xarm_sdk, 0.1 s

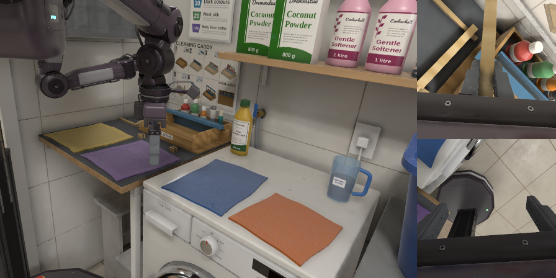R 384 -222 1044, 0 0 -100, 0 -100 0, 110. L 428 530 1009, 44 47 -76, 90 -25 36, 17. Base. Camera 367 -879 1321, 21 91 -35, 98 -19 8
right.set_servo_cartesian([384.3, -222.3, 1044.3, -179.9, 0.2, 0.0])
right.set_gripper_position(850)
left.set_servo_cartesian([427.7, 529.8, 1009.0, 154.6, -32.2, 88.8])
left.set_gripper_position(131)
base.move(0.0, 0.0, 0.0)

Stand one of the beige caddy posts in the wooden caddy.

right.set_servo_cartesian([384.3, -222.3, 1044.3, -179.9, 0.1, 0.0])
left.set_servo_cartesian([442.3, 514.1, 1023.8, 149.0, -30.3, 97.2])
left.set_gripper_position(4)
